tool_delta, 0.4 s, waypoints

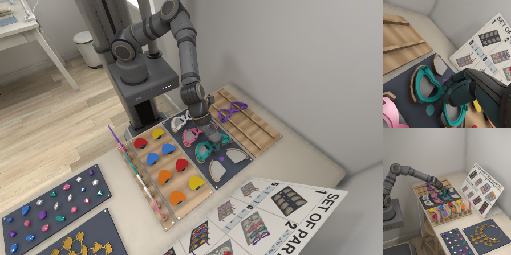R 70 582 325, 1 100 -1, 58 -1 -81, 7, tips 12 33 104, 20 51 105, 5 53 105. Base. Camera 1434, -1 82 57, 100 2 0

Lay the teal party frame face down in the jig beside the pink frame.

R500501509499500502493t501512496i499495498m500495498 B500500500
